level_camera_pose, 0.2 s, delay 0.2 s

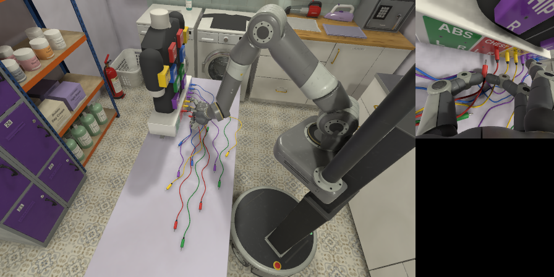R -57 828 857, -48 69 54, 20 -52 83, 4, tips 0 -15 159, 30 94 176, 0 12 161, -30 95 176. Base. Camera 887, 3 76 64, 100 -3 0
R486707464452569554520448583004t500500500i500500500m500500500r500500500 B500500500

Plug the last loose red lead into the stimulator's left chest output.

R481709467446569548505445584000t500519487m500471479
